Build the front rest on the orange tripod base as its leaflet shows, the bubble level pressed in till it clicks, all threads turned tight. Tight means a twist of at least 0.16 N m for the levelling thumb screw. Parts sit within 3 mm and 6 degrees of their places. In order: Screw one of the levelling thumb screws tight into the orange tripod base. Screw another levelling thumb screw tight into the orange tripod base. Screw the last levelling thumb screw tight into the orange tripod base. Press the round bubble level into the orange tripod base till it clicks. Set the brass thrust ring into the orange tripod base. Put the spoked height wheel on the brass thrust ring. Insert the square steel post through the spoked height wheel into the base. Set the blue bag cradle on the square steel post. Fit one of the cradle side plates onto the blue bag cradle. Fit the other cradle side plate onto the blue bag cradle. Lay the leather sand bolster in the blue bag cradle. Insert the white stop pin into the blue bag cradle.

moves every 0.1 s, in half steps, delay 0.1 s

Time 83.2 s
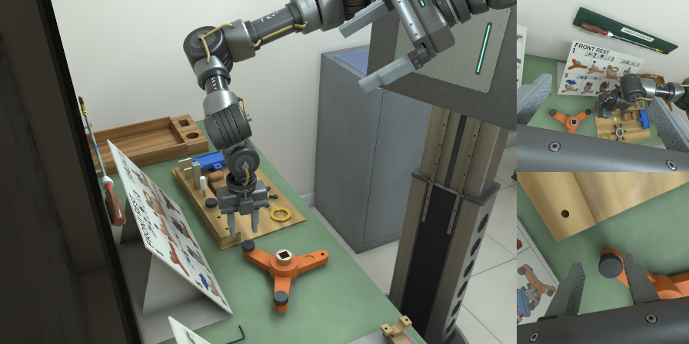C534 R486691472499600499595501531044e467597525 L533563420418556509487466593110e627535367

R468486546500462500500
R468490546502462501500
R470490547502462501500
R467492548500460500500
R467494548500460500500
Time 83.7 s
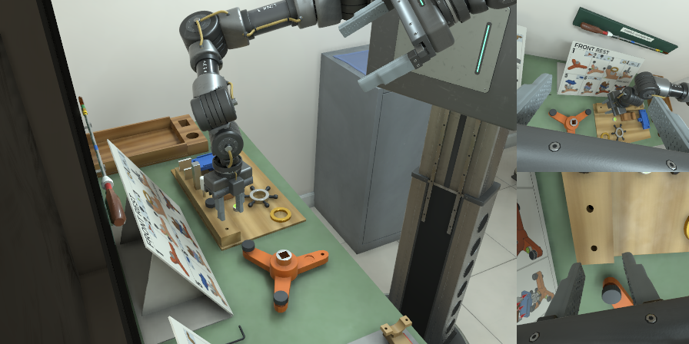C534 R478687484500600500578500562044e464592538 L533563420418556509487466593110e627535367

R466496549500460500500
R467498548500460500500
R469500549500462500500e498480544
R470500547500462500500e500486540
R469504544500464500500e504498543
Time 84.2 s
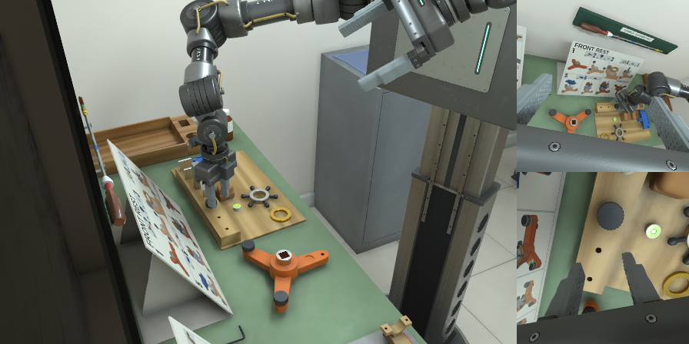C534 R469686497500600500552500585044e463588550 L532563420418556509487466593110e627535367

R475508539502468501500e503500535
R480512528500478500500
R489510514500488500500
R496506507
hold
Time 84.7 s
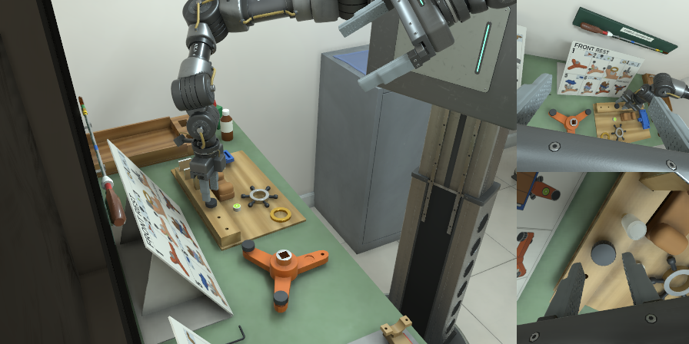C534 R464688506500600500530500595044e464588558 L532563420418556509487466593110e627535367

hold
hold
R502508501
R500518500
R500530500
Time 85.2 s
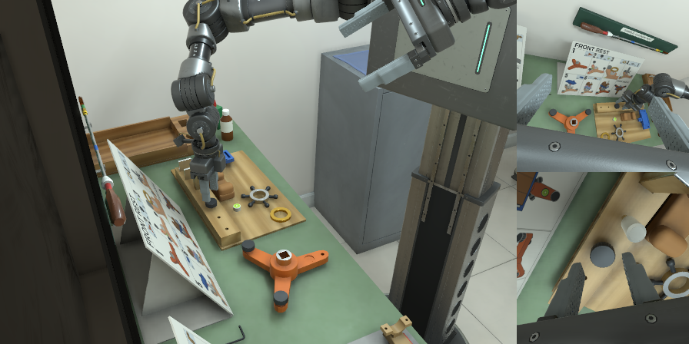C534 R464689506500600500530500595044e464588558 L533563420418556509487466593110e627535367

R499538497
R500534500
R500524500
hold
hold
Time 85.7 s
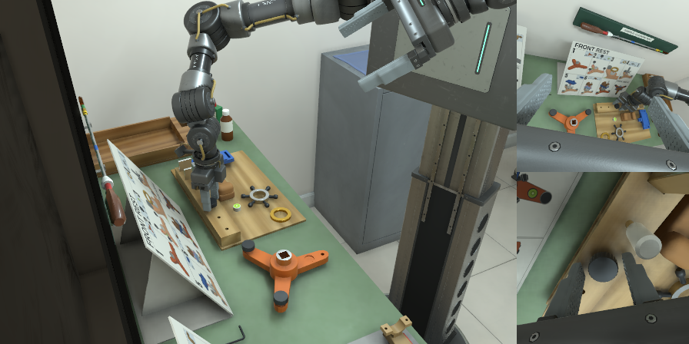C534 R463697506500600500530500595044e465592556 L532563420418556509487466593110e627535367

R501500498
R501500498499500502477
hold
hold
hold
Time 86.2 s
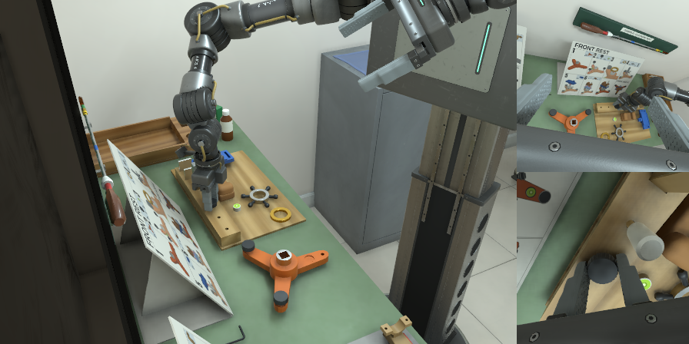C534 R464697506499600500530500595031e465593556 L533563420418556509487466593110e627535367

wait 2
R500492500
R500480500
R500464500
R503452499
R515452491500488500500
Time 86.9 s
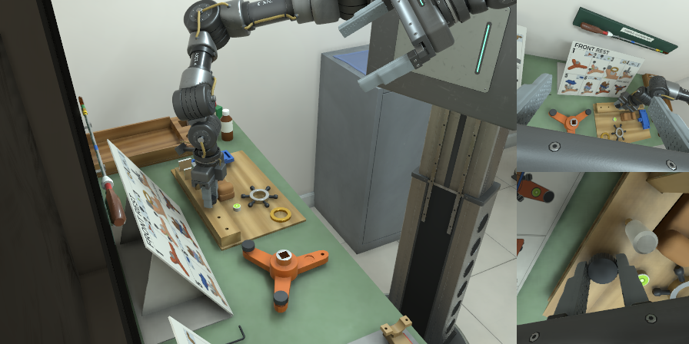C534 R464695506500600500530500595031e465591557 L532563420418556509487466593110e627535367

R531462482501476498500
R543476473501466498500
R548488469500462500500
R550494470500460500500
R550496470500460500500
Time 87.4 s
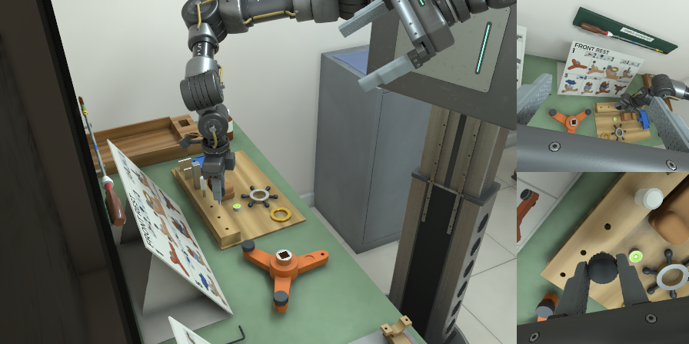C534 R471685501500600500509500600031e464588554 L533563420418556509487466593110e627535367

R550496470500462500500e499500454
R552498471500462500500
R550498470500460500500
R552500471501460498500
R550500470500462500500
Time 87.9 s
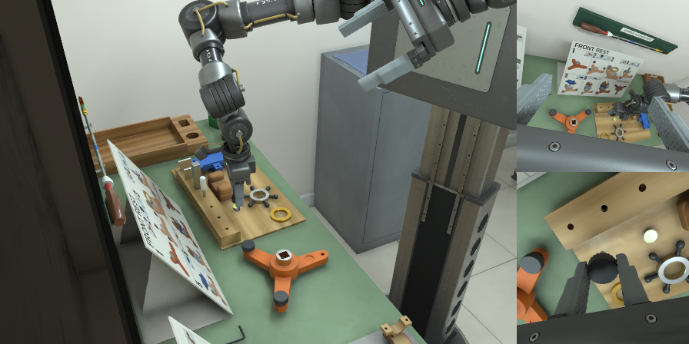C534 R483685494500600500478500597031e463588543 L533563420418556509487466593110e627535367

R550500470500462500500
R552500471500460500500
R551500473500460500500
R550500470500462500500
R550502470500462500500
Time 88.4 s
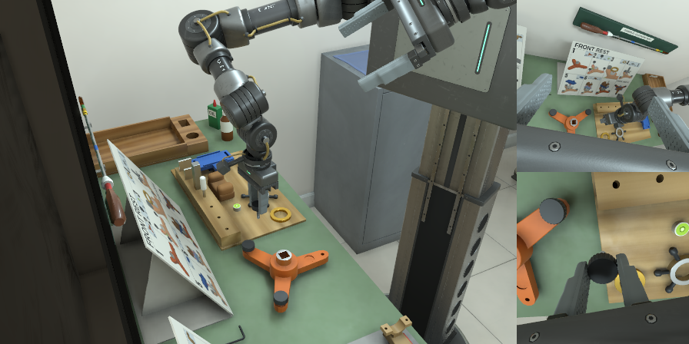C534 R496685486500600500445500584031e465591530 L533563420418556509487466593110e627535367

R550502470500460500500e514502440
R550502470498460499500e517498440
R551502468498460499500e519490434
R550502470500462500500e521490433
R550502470500462500500e525496435
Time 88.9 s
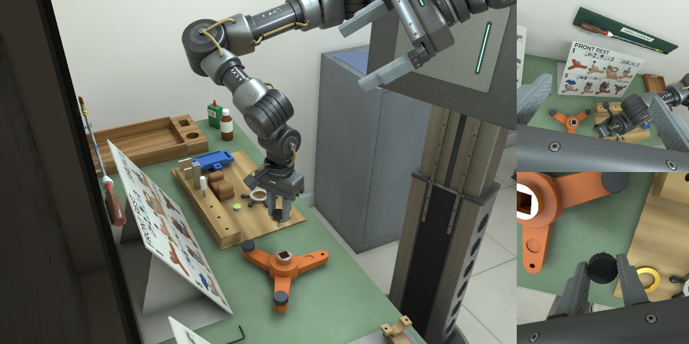C534 R510686477500600499417500556031e468591514 L533563420418556509487466593110e627535367

R550504470500462500500
R550506470500460500500
R550506470500460500500
R549508472500462500500
R549508472500462500500
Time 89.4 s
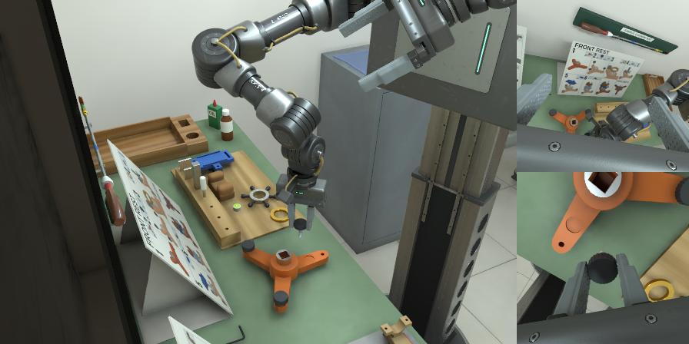C534 R522687469500600500403500524031e476592499 L533563420418556509487466593110e627535367

R548510474498464499500
R545514474498466499500
R531514482500476500500
R519514489500484500500
hold
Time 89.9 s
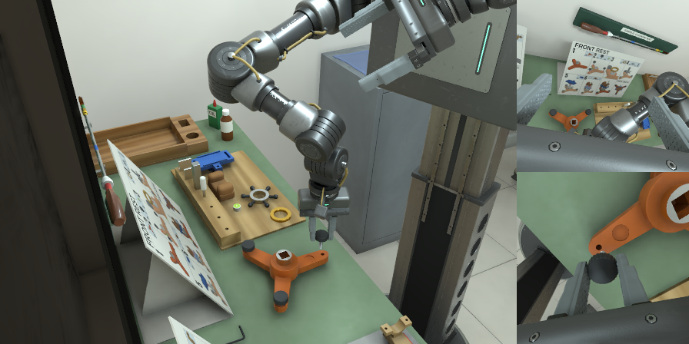C534 R533690462500600499400500494031e484596488 L533563420418556509487466593110e627535367

hold
R500500500500500500500
hold
hold
hold
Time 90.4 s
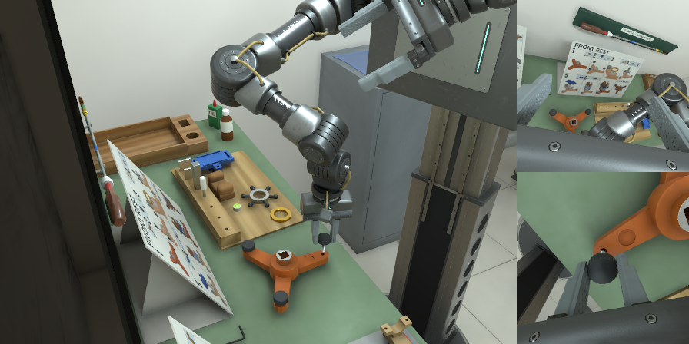C534 R534691462500600499400500491031e485597487 L532563420418556509487466593110e627535367

R499502502
R501506503502500501500
R501510503
R499512502
R500512500
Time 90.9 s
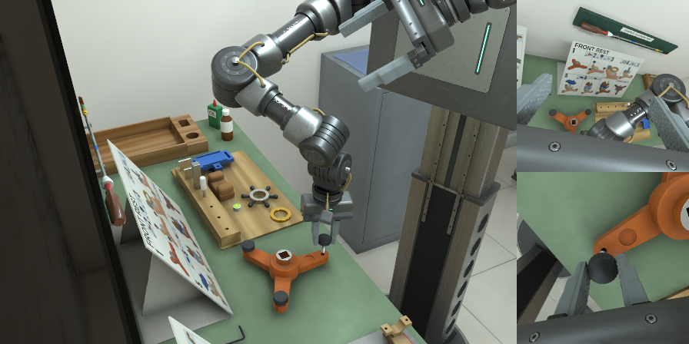C534 R535692462500600500400500491031e485598486 L533563420418556509487466593110e627535367

R500510500
R500510500
R500512500
R502512501
R502512501
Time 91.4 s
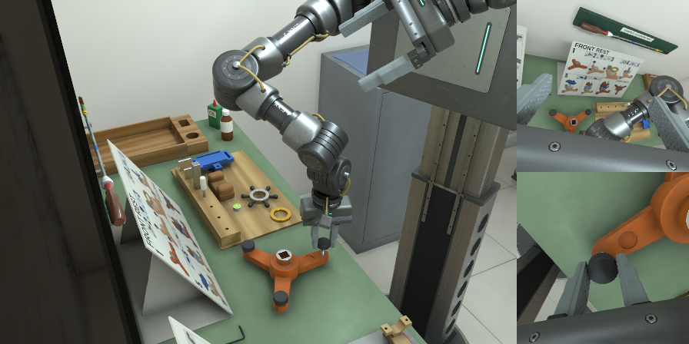C534 R534695462500600500400500491031e486600487 L533563420418556509487466593110e627535367

R500512500
R500512500
R500510500
R502510501
R502508501
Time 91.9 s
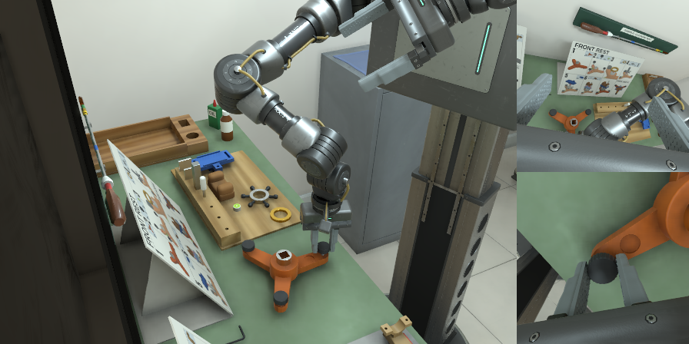C534 R534698462500600500400500491031e486602488 L533563420418556509487466593110e627535367

hold
R500500500
hold
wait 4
R502500501500542500500
R502500501500584500500
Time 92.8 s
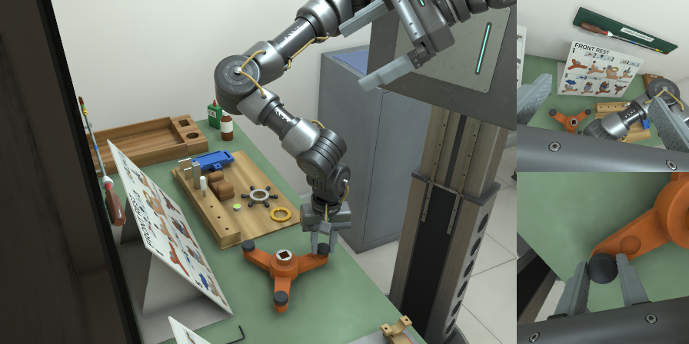C534 R534699462500600500400500491031e486603488 L533563420418556509487466593110e627535367

R502500501500606500500
R502500501500608500500e499514509
R502500501500608500500e498496499
R500500500500608500500
R500500500500608500500e500504504
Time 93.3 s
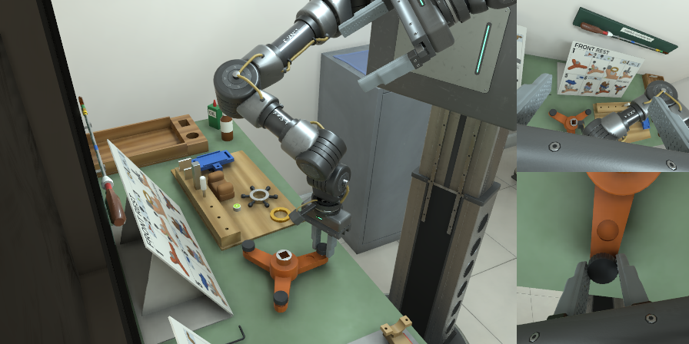C534 R534699462500600500428500569031e486606490 L532563420418556509487466593110e627535367

R500500500500608500500e498496499
R500500500500606500500
R500500500500606500500e498504503
R500500500500608500500e498496499
R502500501500608500500
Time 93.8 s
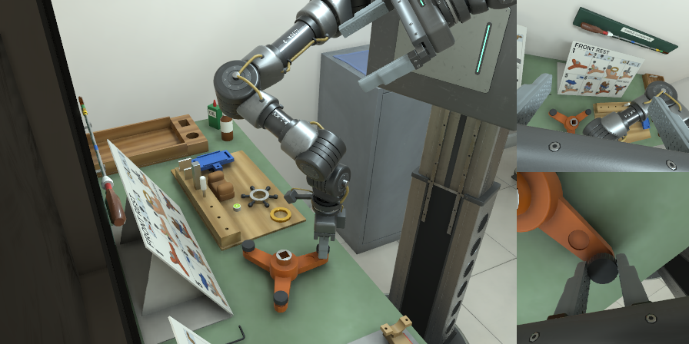C534 R534699462500600500524500597031e486606490 L533563420418556509487466593110e627535367

R502500501500608500500e500506504
R502500501500608500500e497494498
R501500503500606500500
R502500501500604500500e500506504
R502500501500580500500e500500500
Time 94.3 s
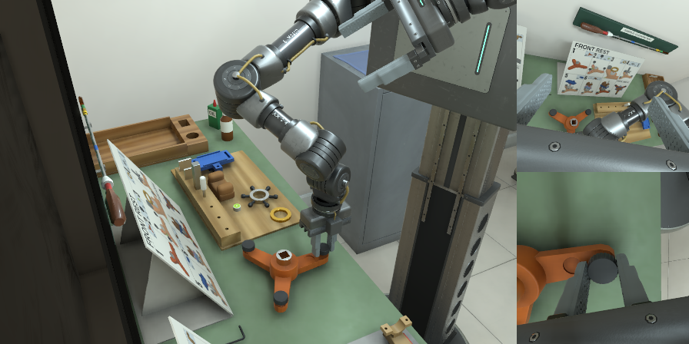C534 R534699462500600500593500536031e486606490 L533563420418556509487466593110e627535367

R502500501500552500500e501488491
R502500501500538500500
R502500501500536500500
R502500501500536500500
R502500501500534500500
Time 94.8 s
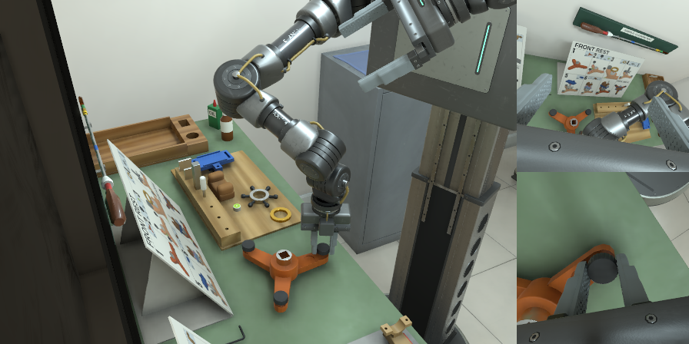C534 R534699462500600500600500492031e486606490 L532563420418556509487466593110e627535367

R502500501500522500500
hold
hold
R503500502500476500510e500490493
R503500502500448500500
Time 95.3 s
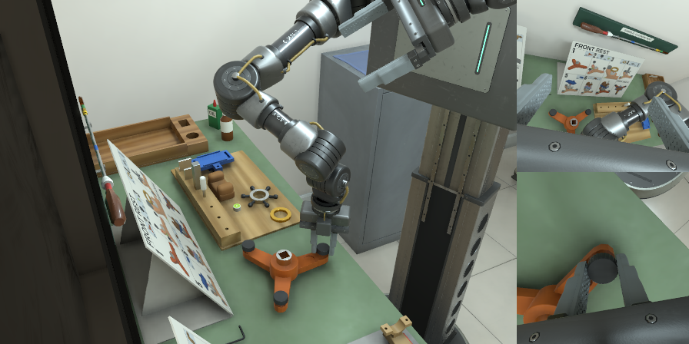C534 R534699462500600500598500480031e486607491 L533563420418556509487466593110e627535367

R503500502500418500500
R502500501500396500500
R500500500500384500500e501476484
R500500500500380500500
R500498500500382500500
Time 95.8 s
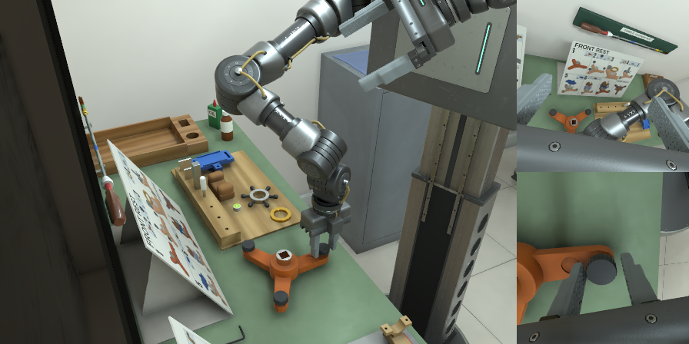C534 R535699462500600500581500559041e487603488 L533563420418556509487466593110e627535367

R500498500500384500500e504474483
R500500500500382500500
R500500500500380500500
R500500500498382499500e506474483
R499500502500382500500
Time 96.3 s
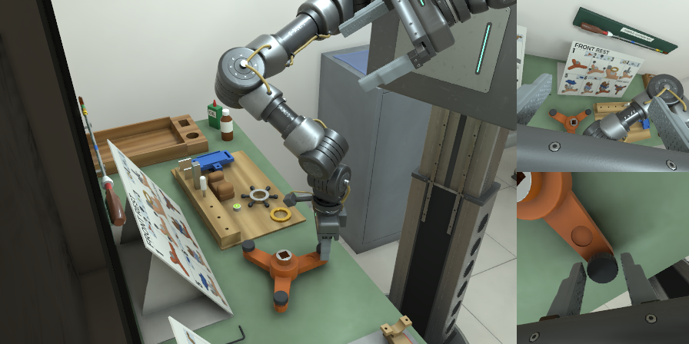C534 R535699462500600500490500599041e488597483 L533563420418556509487466593110e627535367

R500500500500382500500e499494497
R500500500500382500500
R497500501500384500500e497504505
R500498500500382500500
R500500500500380500500e499502502
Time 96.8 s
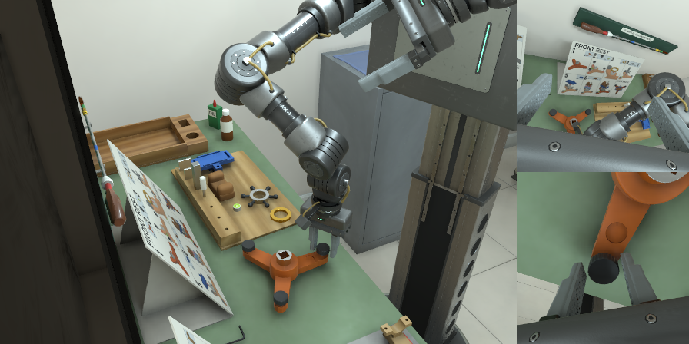C534 R534699462500600500414500551041e489594481 L533563420418556509487466593110e627535367

R500500500500382500500e499502502
R500500500500382500500
R500500500500382500500e500502500
R500500500500382500500
R499500502500382500500e497506505
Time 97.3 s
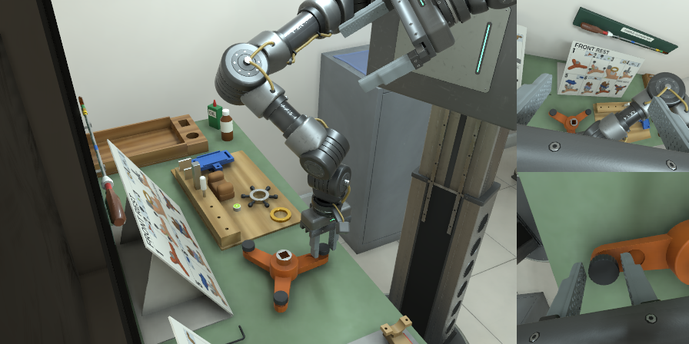C534 R535699462500600500419500442041e489593481 L533563420418556509487466593110e627535367

R500498500500382500500
R502500501500394500479e500500500
R500500500500452500500
R500500500500518500500
R500500500500574500500
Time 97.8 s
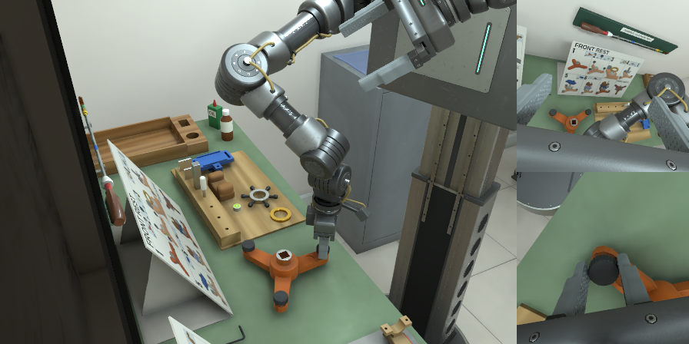C534 R535699462499600500478500402031e489594481 L533563420418556509487466593110e627535367

R499500502500604500500
R499500502500616500500
R501500503500618500500
R501500503500618500500
R501500503500618500500
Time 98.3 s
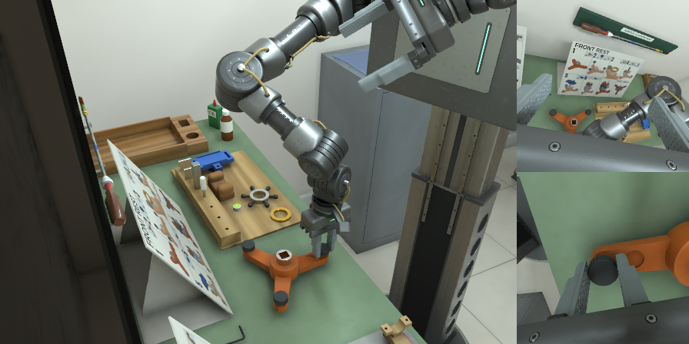C534 R534699461500600500409500459031e487599485 L533563420418556509487466593110e627535367

R501500503500618500500
R502500504500618500500
R502500504500618500500e498520515
R503500502500618500500e499512509
R503500502500618500500e500500500
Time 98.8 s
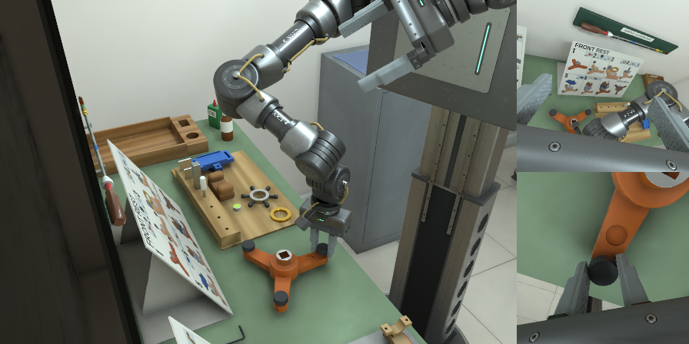C534 R534699462500600500419500558031e486606490 L532563420418556509487466593110e627535367

R505500503500618500500
R505500503500618500500e501500498
R506500502500618500500e500496496
R506500502500618500500
R504500500500620500500e502498497
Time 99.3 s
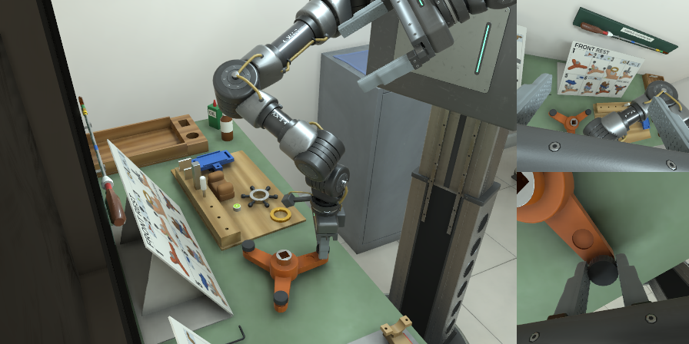C534 R534700462500600500510500600031e486606490 L532563420418556509487466593110e627535367

R506500499500618500500e502498497
R506500499500618500500e501502498
R506500499500618500500e499498497
R504500498498618499500
R504500498498616499500e501510506
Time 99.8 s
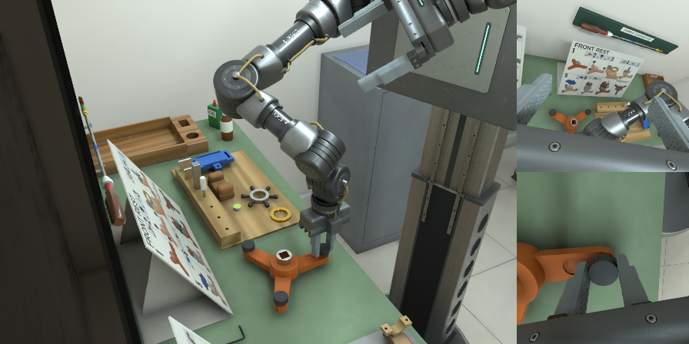C534 R534700462500600500587500550031e486606490 L532563420418556509487466593110e627535367

R504500498500610500500e502498497
R502500497500572500500
R502500497500530500500
hold
hold
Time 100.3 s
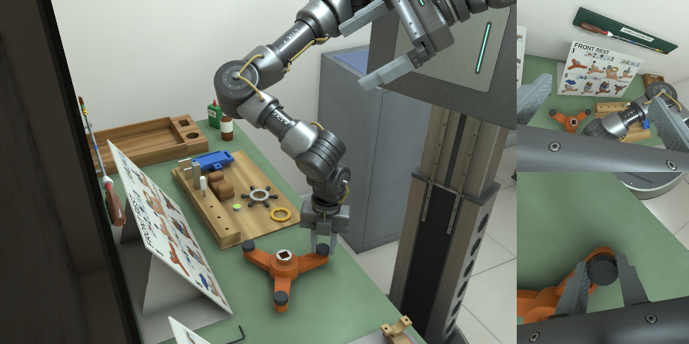C534 R534700462500600500598500479031e486606490 L533563420418556509487466593110e627535367

R500500500500500500500
hold
hold
hold
R501500498500476500510
R502500497500448500500
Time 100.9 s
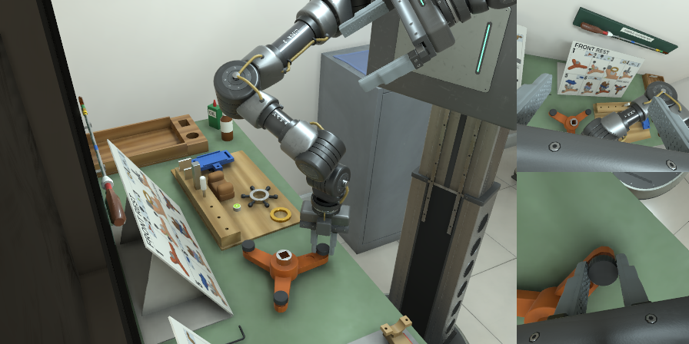C534 R534700462500600500598500480031e486607491 L533563420418556509487466593110e627535367

R502500497500416500500
R500500500500396500500e500478486
R500500500500386500500
R500500500500382500500
R500498500498382499500e502474485
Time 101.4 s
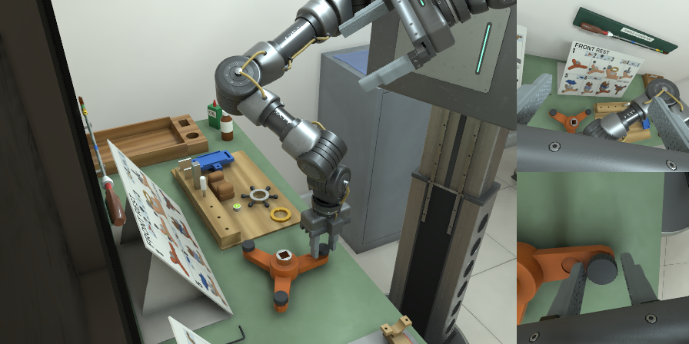C534 R535700462500600500581500559041e487603488 L533563420418556509487466593110e627535367

R499498502498382499500
R500500500500382500500
R502500501500382500500e508476479
R500500500500382500500
R500500500500382500500
